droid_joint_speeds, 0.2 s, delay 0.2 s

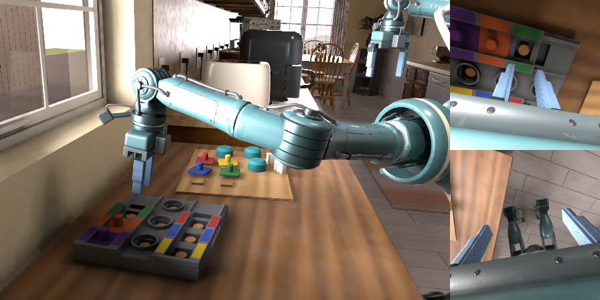R joints 146 12 -116 75 -35 98 -127, 414 -47 298, 0 0 -100, 0 -100 0, 110. L joints 61 106 -53 66 91 -95 19, 234 744 97, 7 10 -99, 83 -56 0, 32. Torso joints 244. Base. Camera -530 900 416, 87 -39 -30, -39 -92 4

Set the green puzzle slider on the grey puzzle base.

[0.00, 0.00, 0.00, 0.00, 0.00, 0.00, 0.00, 0.00, -0.04, -0.19, 0.19, 0.55, -0.03, -0.17, 0.80, 0.71, 0.000, 0.000, 0.000, 0.00]
